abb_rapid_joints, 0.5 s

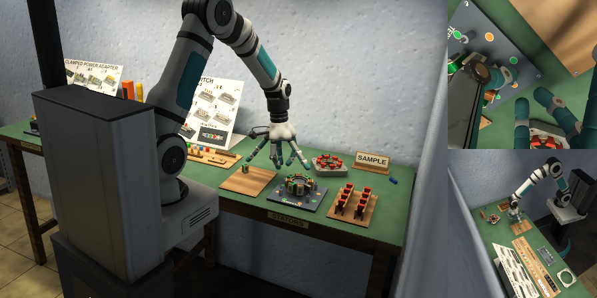R joints 3 24 109 -12 48 3, 555 -61 83, -2 -15 -99, 100 5 -3, 28, tips 0 -23 147, 111 -36 131, 13 18 146, -13 17 146, -112 -36 130. Torso joints 630. Base. Camera -476 -632 644, 72 57 -40, 62 -78 0
MoveAbsJ [2.8,24.4,109.2,-11.8,48.0,2.5], vmax, fine, tool0;
g_MoveTo 28.0;
Set_thumb [0.0,-22.5,146.6];
Set_index [111.5,-36.2,130.5];
Set_middle [12.7,17.5,146.4];
Set_ring [-13.2,17.4,146.4];
Set_little [-111.6,-36.2,130.4];
Set_torso [629.8];
Set_base [0.0,0.0,0.0];

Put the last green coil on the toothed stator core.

MoveAbsJ [-2.8,22.6,114.0,8.9,42.6,29.1], vmax, fine, tool0;
Set_thumb [0.0,-22.1,146.2];
Set_index [112.8,-36.7,129.6];
Set_middle [12.2,16.8,146.4];
Set_ring [-13.3,17.4,146.4];
Set_little [-113.6,-36.8,128.4];
Set_base [-0.1,0.2,0.0];
